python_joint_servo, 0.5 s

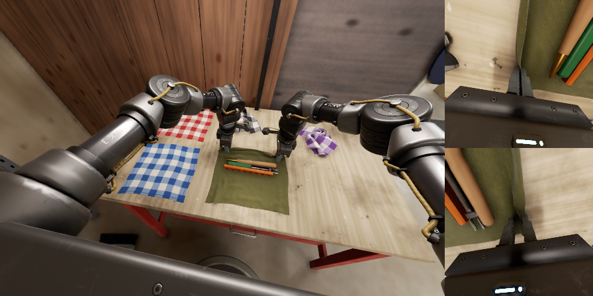R joints 87 8 -116 59 -64 10 54, 623 -151 833, 1 0 -100, 100 0 1, 16. L joints 86 -2 -119 49 -65 15 56, 626 86 833, 0 0 -100, -100 -1 0, 2. Torso joints 761. Base. Camera 125 14 1452, 63 12 -77, 18 -98 0
right.servo_j([1.510, 0.138, -2.032, 1.029, -1.125, 0.172, 0.945])
right.gripper.move(0.016)
left.servo_j([1.495, -0.041, -2.072, 0.847, -1.134, 0.266, 0.975])
left.gripper.move(0.002)
torso.move(0.761)
base.move(0.000, 0.000, 0.000)

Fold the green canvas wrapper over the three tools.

right.servo_j([1.507, 0.151, -2.023, 1.064, -1.128, 0.154, 0.962])
right.gripper.move(0.007)
left.servo_j([1.493, -0.044, -2.075, 0.840, -1.133, 0.269, 0.973])
left.gripper.move(0.000)
